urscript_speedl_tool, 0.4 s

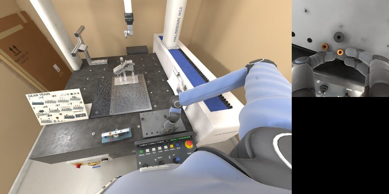R 188 862 360, 0 100 0, 89 0 46, 24, tips 0 -24 159, 15 23 160, -15 22 160. Base. Camera 874, 0 75 66, 100 0 0

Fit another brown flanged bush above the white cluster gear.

speedl(in_tool([0.000, 0.000, 0.000, 0.00, 0.00, 0.00]), a=5)
rq_move(230)
set_thumb([0.000, 0.014, -0.001])
set_index([0.000, -0.013, 0.000])
set_middle([0.000, -0.012, 0.001])
set_base([0.000, 0.000, 0.000])
